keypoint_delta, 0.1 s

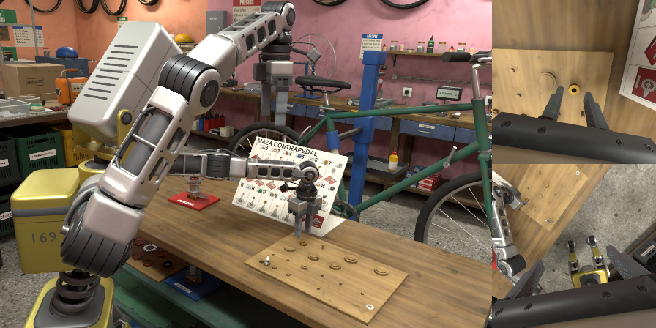R 65 164 882, 0 100 0, 21 0 -98, 110. L 208 605 1176, -1 100 0, 79 0 62, 36. Base. Camera 661, 1 31 95, 100 -3 0

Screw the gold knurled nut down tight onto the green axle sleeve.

R500500500 L503506496502499501502500501 B500500500
